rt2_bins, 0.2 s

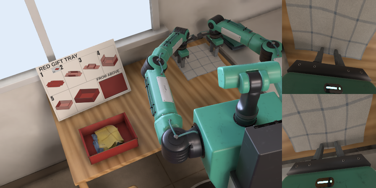R 809 -189 776, 0 0 -100, 99 16 0, 38. L 772 23 778, 1 0 -100, -99 -17 -1, 35. Base. Camera -599 426 2040, 69 -7 -72, -20 -97 -9

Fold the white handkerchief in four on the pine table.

0 128 127 126 128 128 128 167 128 128 126 128 128 128 174 128 128 128
